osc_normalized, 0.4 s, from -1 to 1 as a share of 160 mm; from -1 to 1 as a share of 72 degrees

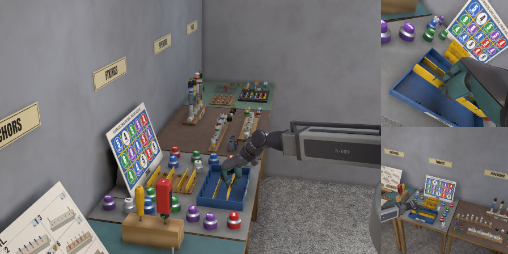R 649 -94 857, 1 -2 -100, 98 21 1, 0, tips 15 41 122, 23 54 121, 6 55 123, -8 29 64, -17 31 57. Base. Camera 157 1202 1639, 42 -83 -36, -89 -45 -1

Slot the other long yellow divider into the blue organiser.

[0.004, -0.002, -0.037, 0.000, 0.000, 0.000, 1.00, 0.000, 0.000, 0.000, 0.000, 0.000, 0.000, 0.000, 0.000, 0.000, 0.000, 0.000, 0.000, 0.000, 0.000, 0.000, 0.000, 0.000, 0.000]
